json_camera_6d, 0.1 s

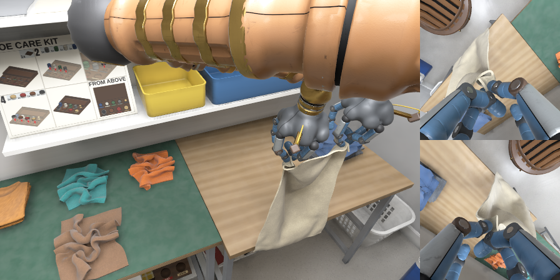R 411 4 812, -5 68 73, -94 22 -27, 2, tips 0 -7 176, -21 0 142, -1 14 177, -72 0 179. L 222 48 759, -5 68 73, -94 22 -27, 1, tips 0 7 176, -21 0 142, 0 -14 177, -72 0 179. Base. Camera 920, 1 -77 -64
{"right": {"position": [0.411, 0.004, 0.812], "rotation": [0.341, 0.700, -0.627, -0.938, 0.215, -0.270], "gripper": 0.002, "thumb": [0.000, -0.007, 0.176], "index": [-0.021, 0.000, 0.142], "middle": [-0.001, 0.014, 0.177], "ring": [-0.072, 0.000, 0.179]}, "left": {"position": [0.222, 0.048, 0.759], "rotation": [0.341, 0.697, -0.630, -0.939, 0.217, -0.269], "gripper": 0.001, "thumb": [0.000, 0.007, 0.176], "index": [-0.021, 0.000, 0.142], "middle": [0.000, -0.014, 0.177], "ring": [-0.072, 0.000, 0.179]}, "base": [0.000, 0.000, 0.000]}

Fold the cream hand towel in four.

{"right": {"position": [0.404, -0.006, 0.828], "rotation": [0.340, 0.718, -0.607, -0.938, 0.213, -0.272], "gripper": 0.000, "thumb": [0.000, 0.005, 0.168], "index": [-0.020, 0.000, 0.142], "middle": [0.000, 0.000, 0.170], "ring": [-0.072, 0.000, 0.179]}, "left": {"position": [0.214, 0.037, 0.775], "rotation": [0.339, 0.715, -0.612, -0.939, 0.214, -0.271], "gripper": 0.000, "thumb": [0.000, -0.005, 0.169], "index": [-0.021, 0.000, 0.142], "middle": [0.000, -0.002, 0.170], "ring": [-0.072, 0.000, 0.179]}, "base": [0.000, 0.000, 0.000]}
